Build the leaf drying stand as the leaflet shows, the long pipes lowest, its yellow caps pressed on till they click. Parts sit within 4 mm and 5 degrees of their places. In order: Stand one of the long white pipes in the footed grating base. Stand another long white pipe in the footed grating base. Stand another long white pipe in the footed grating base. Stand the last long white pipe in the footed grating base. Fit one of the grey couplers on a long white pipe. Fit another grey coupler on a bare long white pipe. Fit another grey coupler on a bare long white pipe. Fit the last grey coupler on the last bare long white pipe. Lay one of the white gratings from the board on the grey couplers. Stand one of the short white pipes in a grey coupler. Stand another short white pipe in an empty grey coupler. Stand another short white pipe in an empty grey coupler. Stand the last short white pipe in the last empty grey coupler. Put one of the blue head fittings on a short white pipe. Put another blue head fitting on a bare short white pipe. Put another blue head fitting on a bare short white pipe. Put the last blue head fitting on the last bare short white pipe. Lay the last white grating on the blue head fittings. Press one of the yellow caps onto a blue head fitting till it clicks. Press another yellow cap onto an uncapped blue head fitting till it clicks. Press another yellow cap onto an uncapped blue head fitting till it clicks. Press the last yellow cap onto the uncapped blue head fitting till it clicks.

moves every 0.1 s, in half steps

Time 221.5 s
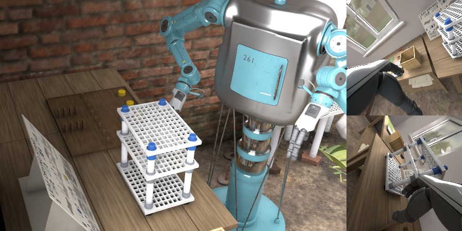C532 R512731610457590488475476406052t515513625i521581626m504580626e516667704 L610681511500600500559500581096t515512623i521394624m504394625e681678536

R461522547504580475500
R459522548506578467500
R454524553503574461500
R449528557498570461500
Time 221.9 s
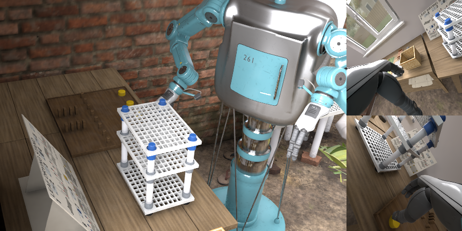C532 R504736621481598508425491434052t515513625i521581626m504580626e523672704 L610681511500600500559500581096t515512623i521394624m504394625e681678536

R449534559489564465500
R453540554483554473500
R466540539483536484500e514490516
R483536520492516494500
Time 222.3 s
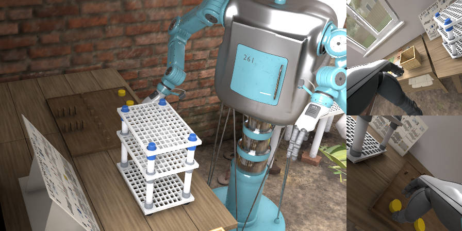C532 R496744631500600500407500463052t515513625i521581626m504580626e525669708 L610681511500600500559500581096t515512623i521394624m504394625e681678537

R494524508498504499500
hold
R500502500
hold
hold
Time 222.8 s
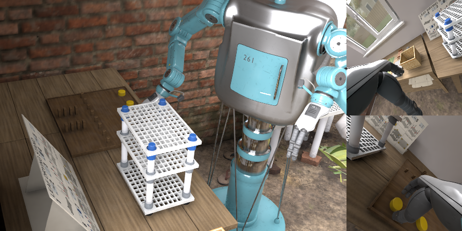C532 R496746631500600500407500464052t515513625i521581626m504580626e526670708 L610681511500600500559500581096t515512623i521394624m504394625e681678536

R500504500t500506500i500496500m501495500
R500510500t500507500i500495500m501494500
R500518500t500506500i500495500m500494500
R500522500t500505500i500494500m500494500
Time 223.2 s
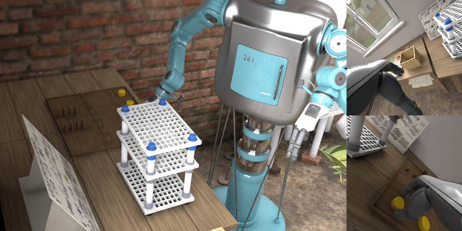C532 R496749631500600500407500464040t515520625i521575626m504574626e527671708 L610681511500600500559500581096t515512623i521394624m504394625e681678536

R500518500t500505500i500494500m500494500
R500514500t500505500i500494500m500494500
Rt500505500i500494500m500494500
Rt500501500i500498500m500494500
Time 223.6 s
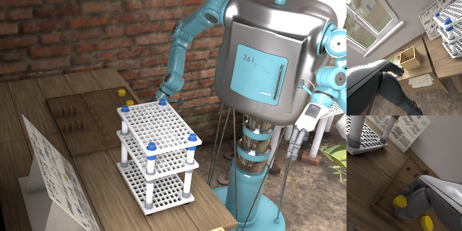C532 R496751631500600500407500463030t515523625i521569626m504567626e528673707 L610681511500600500559500581096t515512623i521394624m504394625e681678536

Rt500503499i500497499m500499499
Rt501508498i500495499m500499499
Rt501510498i500495499
Rm500498499
hold
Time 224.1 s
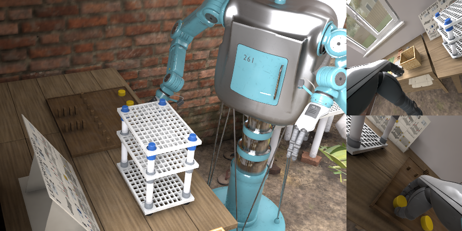C532 R496751631500600500407500463029t515524625i521569626m504567626e528673707 L610681511500600500559500581096t515512623i521394624m504394625e681678536

R500492500
R500478500t500508498
R496454491500496500500
R489428478500492500500e456466502
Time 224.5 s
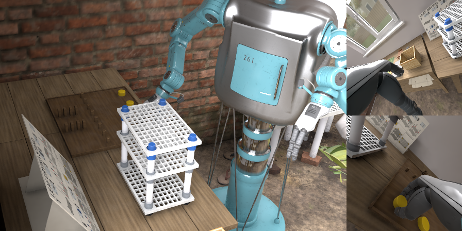C532 R496746631500600500407500463029t515524624i521569626m504567625e526671708 L610681511500600500559500581096t515512623i521394624m504394625e681678536

R477408458500488500500e438462490
R469398438500486500500e427466475
R465396425498482499500
R464398418498480499500
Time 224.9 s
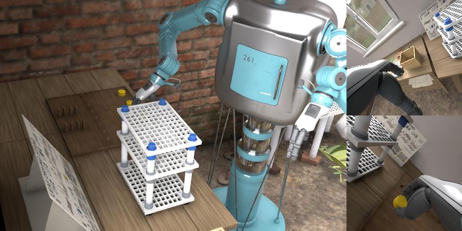C532 R490726619500600499412500453028t515524624i521569626m504567625e512663703 L610681511500600500559500581096t515512623i521394624m504394625e681678536

R464400415500480500500
R465402412500478500500
R467404408500476500500
R471404405498476499500
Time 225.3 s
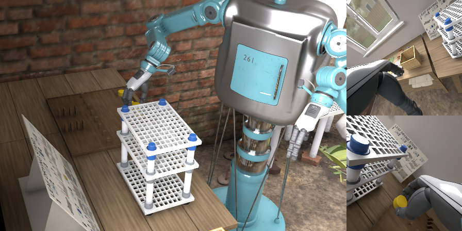C532 R482705600500600500420500439028t515524624i521569626m504567625e499662689 L610681511500600500559500581096t515512623i521394624m504394625e681678536

R477402406498476499500
R484402406498474499500
R495402402498474499500
R507402402497476501500
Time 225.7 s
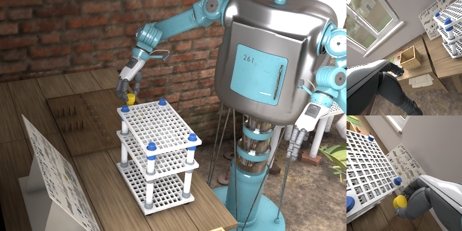C532 R479685581501600500433501426028t515524624i521569626m504567625e491664667 L610681511500600500559500581096t515512623i521394624m504394625e681678536

R521406400497476501500t502508499i500494499m500497499
R534414398497476501500
R543430394497476501500
R550446388497476501500
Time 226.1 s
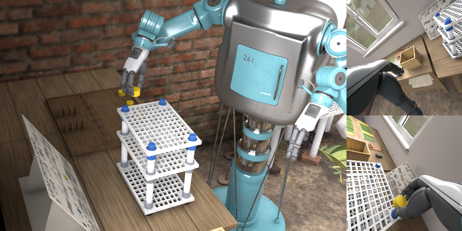C532 R485667559501600499447500415028t515524625i521569626m504567625e489659640 L610681511500600500559500581096t515512623i521394624m504394625e681678536

R551468382498478499500i499494498
R549490377498478499500
R544514374497480501500
R539536376496482500500
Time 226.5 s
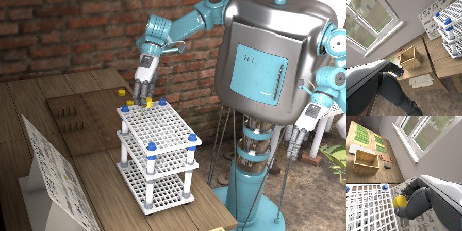C532 R495664533502600499462500408028t516524625i521569625m504567625e496654617 L610681511500600500559500581096t515512623i521394624m504394625e681678536

R530556392496484500500
R523570415497488501500
R514570444497492501500
R505556473
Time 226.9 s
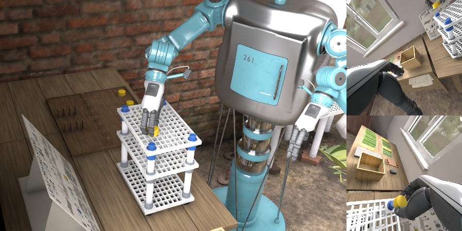C532 R500676514502600499471500404028t516524625i521569625m504567625e505654605 L610681511500600500559500581096t515512623i521394624m504394625e681678536

R499536493
R498516499
Rt500509498
hold
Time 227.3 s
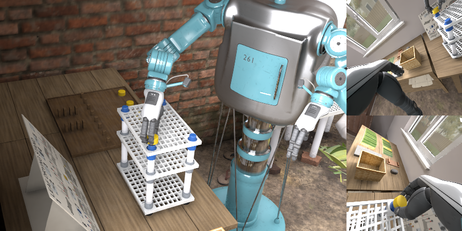C532 R500681513502600498471499404028t516524625i521569625m504567625e506656606 L610681511500600500559500581096t515512623i521394624m504394625e681678536

hold
R500504500499498502500t501515497i500490498m501496499
R502508501498498504500t502522494i500485496m501493498
R501510503497500505500t502524492i499484495
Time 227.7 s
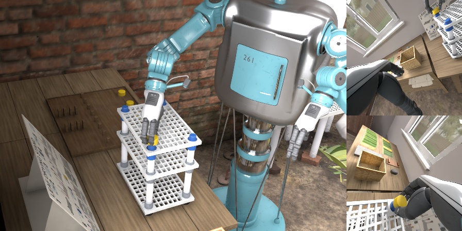C532 R500682513500600497472497404027t515525625i521568625m504567625e506657606 L610681511500600500559500581096t515512623i521394624m504394625e681678536

R499510502t502524492i499483495m500491497
R500510500
R500510500
R500512500
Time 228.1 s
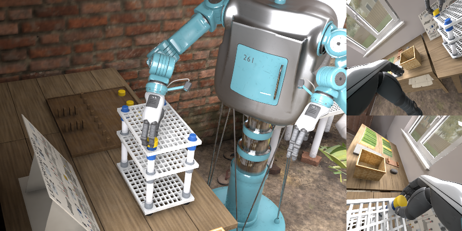C532 R500684513499600496472496404026t515526624i521568625m504566625e506659607 L610681511500600500559500581096t515512623i521394624m504394625e681678537

R500512500
R500512500
R500510500
R500510500
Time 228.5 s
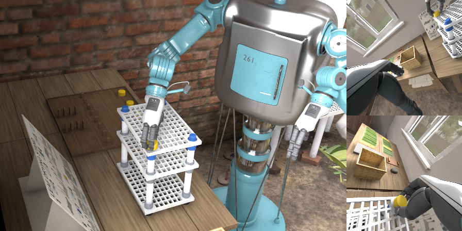C532 R500686513499600496472496404026t515526624i521568625m504566625e506660608 L610681511500600500559500581096t515512623i521394624m504394625e681678536

R500510500
R500512500
R499516502
R499520502
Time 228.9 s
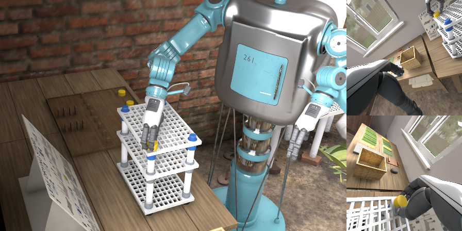C532 R500687513499600496472495404026t515526624i521568625m504566625e506660608 L610681512500600500559500581096t515512623i521394624m504394625e681678537

R499524502
R499528502
R499532502
R499534502
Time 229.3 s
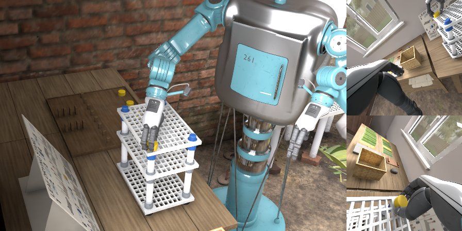C532 R500688513498600495472495404026t514526624i521568625m504566625e507661608 L610681512500600500559500581096t515512623i521394624m504394625e681678537

R498502499503500499500
hold
R498504499
hold
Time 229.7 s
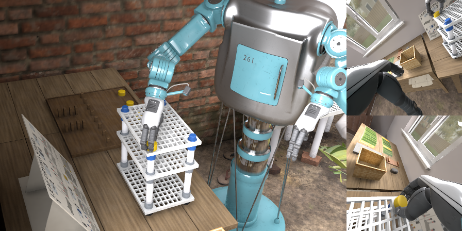C532 R500687513499600496472496404026t515525624i521568625m504566625e507660608 L610681511500600500559500581096t515512623i521394624m504394625e681678536

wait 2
R499502502t501514497i499491498m500496499
Rt500501500i500499500m500499500
Rt500499500i500501500m500501500
Rt500499500i500501500m500502500
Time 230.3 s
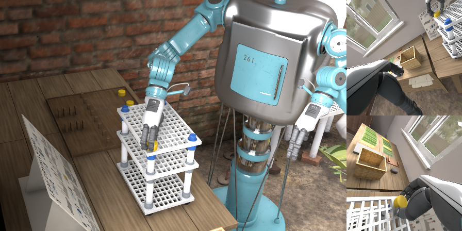C532 R500687513499600496472496404030t514523624i522569625m504567625e506660608 L610681511500600500559500581096t515512623i521394624m504394625e681678536

Rt500499500i500502500m500502500
R500500500t500498500i500502500m500503500
R500498500t500492500i500508500m500509500
R500494500t501490500i500511500m500511500
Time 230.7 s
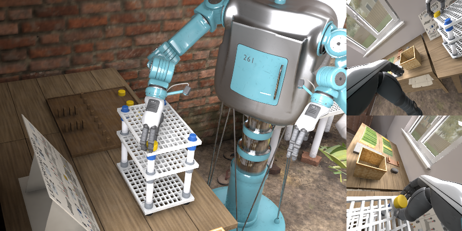C532 R500687513499600496472496404041t514518624i522575626m504574626e506660608 L610681511500600500559500581096t515512623i521394624m504394625e681678536

R500482500t501493500i500507500
R498470504501502498500
R489456521501506498500
R477452544500512500500
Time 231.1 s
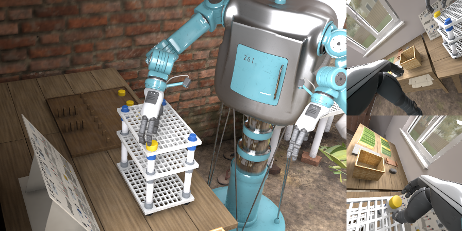C532 R499680516499600496469496405051t515514624i522580626m504580626e505658608 L610681511500600500559500581096t515512623i521394624m504394625e681678536

R459464573500518500500
R445482600501522498500
R441500616501524498500
R441512620503526499500
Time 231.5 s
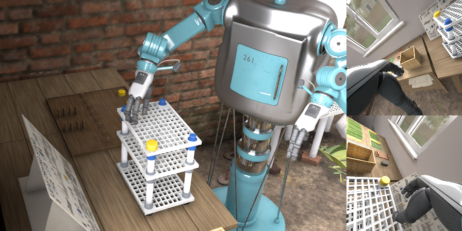C532 R488677537499600496454496411051t515514624i522580626m504580626e497662623 L610681511500600500559500581096t515512623i521394624m504394625e681678537

R444518619503528499500
R445522620503530499500
R447526621501532498500e480508614
R449526622501534498500
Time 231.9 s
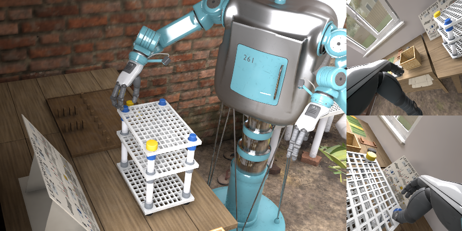C532 R477681563499600496435496424051t515514624i522580626m504580626e492666646 L610681511500600500559500581096t515512623i521394624m504394625e681678537

R452528624501534498500
R457530624503534499500
R461532624503536499500
R465532622503536499500
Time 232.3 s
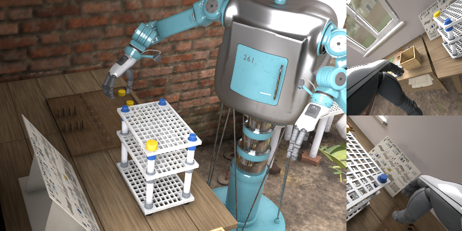C532 R468688589499600497418497443051t515514624i522580626m504580626e492663672 L610681511500600500559500581096t515512623i521394624m504394625e681678537

R472530612501534498500
R479528600501530498500e512436592
R482528594503528499500e525466577
R483532597503528499500e551520566
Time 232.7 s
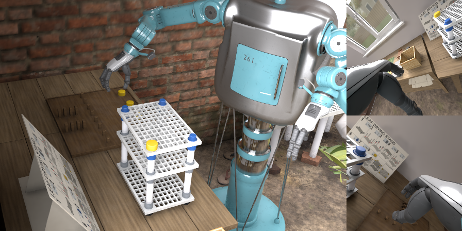C532 R464693611499600497407498462051t515514624i522580626m504580626e496653692 L610681511500600500559500581096t515512623i521394624m504394625e681678537

R483538609501532498500e575548564
R485542619501536498500
R485546626503538499500
R489552628504536497500
